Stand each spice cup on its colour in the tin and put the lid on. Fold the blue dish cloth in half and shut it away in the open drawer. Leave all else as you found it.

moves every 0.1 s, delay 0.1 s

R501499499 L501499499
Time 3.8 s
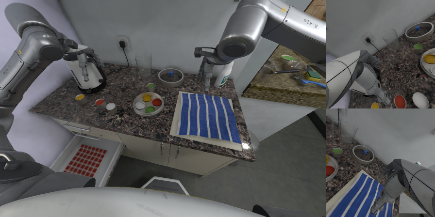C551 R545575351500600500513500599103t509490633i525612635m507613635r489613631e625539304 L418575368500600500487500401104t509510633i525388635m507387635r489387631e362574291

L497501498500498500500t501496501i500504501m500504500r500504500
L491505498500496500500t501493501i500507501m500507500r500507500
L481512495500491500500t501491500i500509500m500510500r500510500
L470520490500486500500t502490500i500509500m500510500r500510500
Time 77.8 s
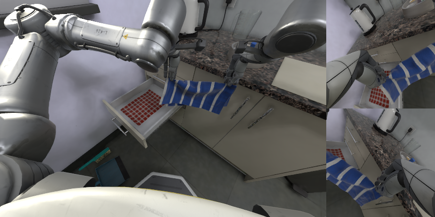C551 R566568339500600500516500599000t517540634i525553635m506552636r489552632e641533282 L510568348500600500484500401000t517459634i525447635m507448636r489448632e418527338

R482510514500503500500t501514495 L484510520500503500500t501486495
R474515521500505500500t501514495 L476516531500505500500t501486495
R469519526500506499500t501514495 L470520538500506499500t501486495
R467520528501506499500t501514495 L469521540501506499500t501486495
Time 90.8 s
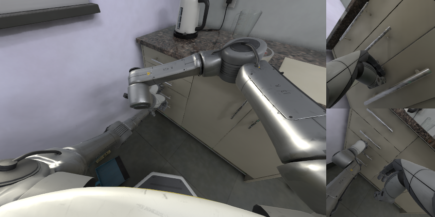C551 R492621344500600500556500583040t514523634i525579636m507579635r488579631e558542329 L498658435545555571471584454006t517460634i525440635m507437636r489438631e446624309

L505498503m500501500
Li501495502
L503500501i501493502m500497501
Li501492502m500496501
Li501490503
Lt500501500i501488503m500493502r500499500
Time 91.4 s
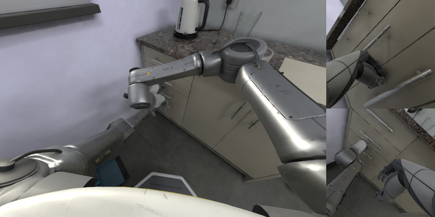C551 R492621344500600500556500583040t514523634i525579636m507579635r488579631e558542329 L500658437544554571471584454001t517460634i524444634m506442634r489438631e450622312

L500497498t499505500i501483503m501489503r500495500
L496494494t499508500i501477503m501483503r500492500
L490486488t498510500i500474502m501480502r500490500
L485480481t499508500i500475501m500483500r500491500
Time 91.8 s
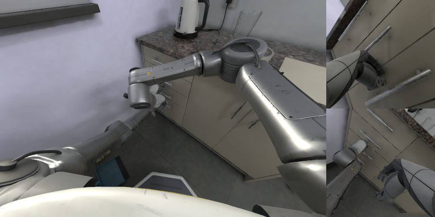C551 R492621344500600500556500583040t514523634i525579636m507579635r488579631e558542329 L498657435544555571471583453020t516467634i524431635m507429636r489432631e447624309

L480479477t499505500i500486499m500497499r500495500
L479479476i501506500m499505499
L480479476501500500500i501512500
L482482478i500511500m500504500
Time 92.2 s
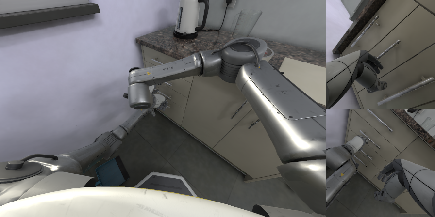C551 R492621344500600500556500583040t514523634i525579636m507579635r488579631e558542329 L489648425544555571471583453036t515473634i525417636m506423636r489425631e434632299

L487487484
L492491490
L496495495
hold
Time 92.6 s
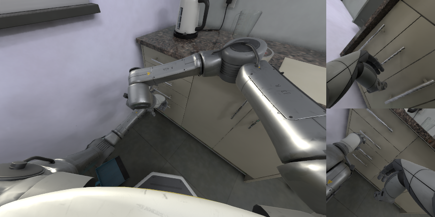C551 R492621344500600500556500583040t514523634i525579636m507579635r488579631e558542329 L484643419544555571471584453032t515473634i525425635m507425636r489425631e426635292

hold
hold
hold
hold
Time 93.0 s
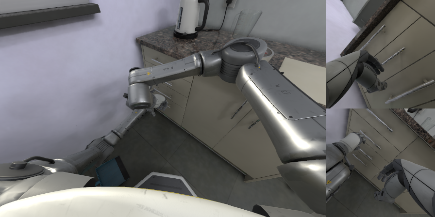C551 R492621344500600500556500583040t514523634i525579636m507579635r488579631e558542329 L484643419544555571471584454032t515473634i525425635m507425636r489425631e425635291

hold
hold
hold
hold
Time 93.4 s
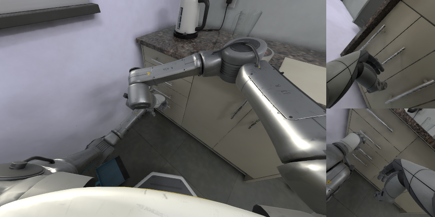C551 R492621344500600500556500583040t514523634i525579636m507579635r488579631e558542329 L484643419544555571471584454032t515473634i525425635m507425636r489425631e425635291

done
